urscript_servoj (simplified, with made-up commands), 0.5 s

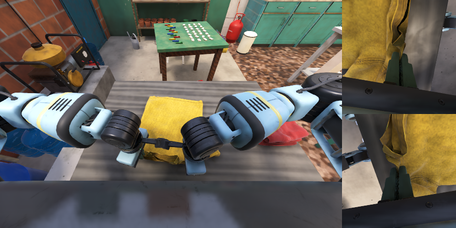R joints 113 24 -100 134 78 -85 19, 297 -64 63, -1 0 -100, 100 4 -1, 3. L joints 110 35 -99 135 76 -86 -4, 322 115 58, 0 1 -100, -96 26 0, 3. Torso joints 390. Base. Head 0 54. Camera 193 0 504, 59 0 -81, 0 -100 0
right: servoj([1.9678, 0.4160, -1.7481, 2.3405, 1.3640, -1.4753, 0.3264])
right: rq_move(247)
left: servoj([1.9271, 0.6142, -1.7228, 2.3632, 1.3298, -1.4953, -0.0716])
left: rq_move(249)
set_torso([0.390])
set_base([0.000, 0.000, 0.0000])
set_head([0.0014, 0.9438])

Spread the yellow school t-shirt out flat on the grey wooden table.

right: servoj([1.9290, 0.3877, -1.8333, 2.3610, 1.2667, -1.4399, 0.2808])
right: rq_move(244)
left: servoj([1.9020, 0.6048, -1.7982, 2.3859, 1.2494, -1.4611, -0.1891])
left: rq_move(245)
set_head([0.0014, 0.9412])
